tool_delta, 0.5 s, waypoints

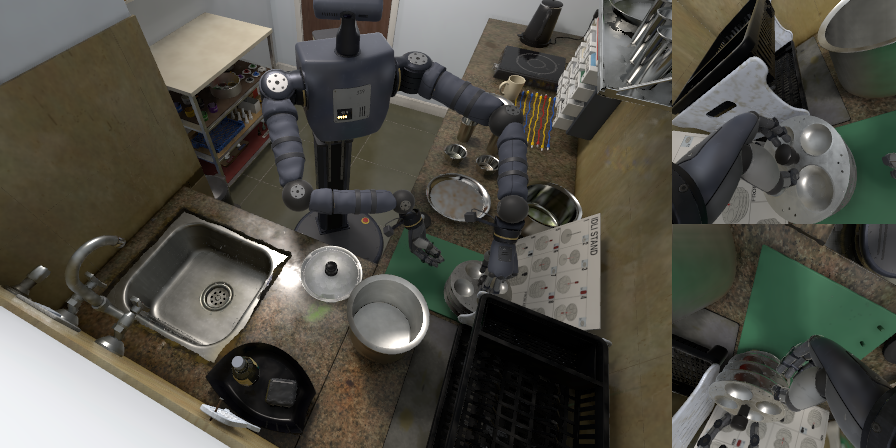R 328 913 520, 75 20 -63, -15 98 13, 18, tips 15 30 124, 21 64 126, 4 63 125, -13 64 122, -28 66 109. L 438 872 438, 0 100 0, 13 0 99, 42, tips 15 -19 124, 25 -74 125, 3 -78 125, -10 -42 58, -22 -41 52. Base. Camera 1028, 1 81 59, 100 -1 0

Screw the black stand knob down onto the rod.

R500500500t500500501i500500500m500500500r500500500l500500500 L500499500500501402502t500501500i499498500m503501500r500502508l501502507 B500500500
